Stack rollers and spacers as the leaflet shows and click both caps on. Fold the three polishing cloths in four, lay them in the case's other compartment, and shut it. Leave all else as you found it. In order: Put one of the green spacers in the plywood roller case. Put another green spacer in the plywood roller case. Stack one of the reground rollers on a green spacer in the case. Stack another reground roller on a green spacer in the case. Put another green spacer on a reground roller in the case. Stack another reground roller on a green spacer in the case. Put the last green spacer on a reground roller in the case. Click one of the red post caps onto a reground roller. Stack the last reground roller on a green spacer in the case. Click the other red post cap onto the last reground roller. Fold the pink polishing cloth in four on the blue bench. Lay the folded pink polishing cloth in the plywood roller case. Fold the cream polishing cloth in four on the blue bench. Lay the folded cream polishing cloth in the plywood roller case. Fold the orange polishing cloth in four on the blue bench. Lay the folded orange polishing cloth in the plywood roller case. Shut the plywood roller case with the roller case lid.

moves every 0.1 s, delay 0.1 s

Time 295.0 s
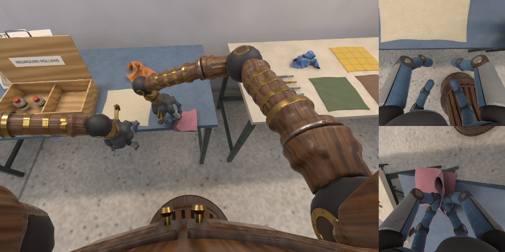C559 R483691378547588502434533567005t500486674i510503673m499511673r489495674e543586356 L423684345498594534567476570070t500545679i545500679m500455679r456500679e338571289

Ri481497487
hold
hold
hold
hold
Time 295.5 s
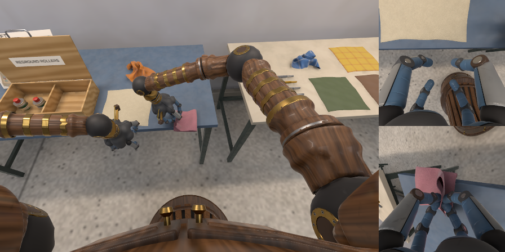C559 R483691378547588502434533567005t500486674i510503673m499511673r489495674e543586356 L423684345498594534567476570070t500545679i545500679m500455679r456500679e338571289

R502499499
R503499499e498499500
Re497498500
hold
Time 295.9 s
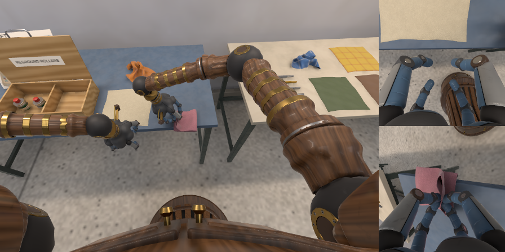C559 R483691378547588502434533567005t500486674i510503673m499511673r489495674e543585356 L423684345498594534567476570070t500545679i545500679m500455679r456500679e338571289

hold
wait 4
R500499499
R499499499t500512493m501481488r520505486
R499499499t500511493i482497488m501482488
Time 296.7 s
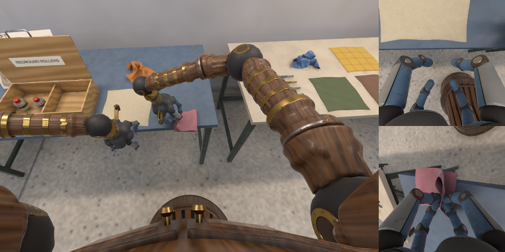C559 R483691378547588502434533567005t500486674i510503673m499511673r489495674e543585356 L423684345498594534567476570070t500545679i545500679m500455679r456500679e338571289

R499498499t500511494i483497489m501482489r519504487
Rt500507496i489497493m501488493r512504492
R501498499t500497501i503497501m501502501r498504500
R501498499t500490504i513497505m501512505r488504504
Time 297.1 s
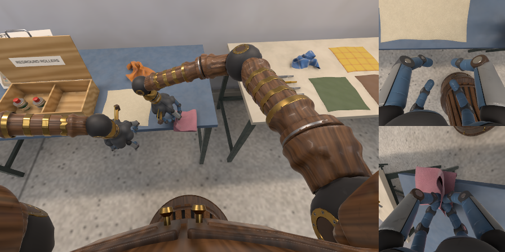C559 R482690378547588502434533567006t500486675i511503673m499512674r488495674e543585356 L423684345498594534567476570070t500545679i545500679m500455679r456500679e338571289

R500498499t500490504i514497505m501513505r487504504
R499498499t500488503i516499504m501516504r484504504
R499498499t500496501i507500502m500507502r493502502
R497497499t500494501i507500501m500507501r493501501
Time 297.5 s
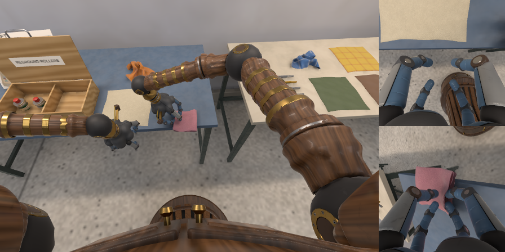C559 R482690378547588502434533567033t500473679i526500678m500526679r474500679e542585356 L423684345498594534567476570070t500545679i545500679m500455679r456500679e338571289

R496497499t500498500i503500500m500502500r498500500
R494495498t500492500i508500500m500507500r493500500
R493492498t500492500i508500500m500508500r492500500
R494487499
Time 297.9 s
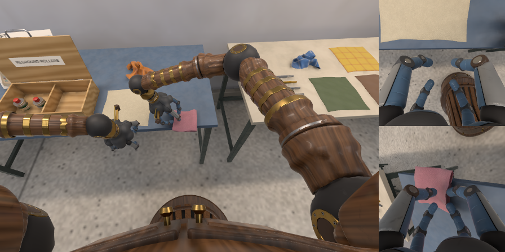C559 R479688378547588502434533567044t500468679i532500679m500532679r468500679e541584356 L423684345498594534567476570070t500545679i545500679m500455679r456500679e338571289

R496481499t500497500
R496475499e495485502
R496474499
R498484499
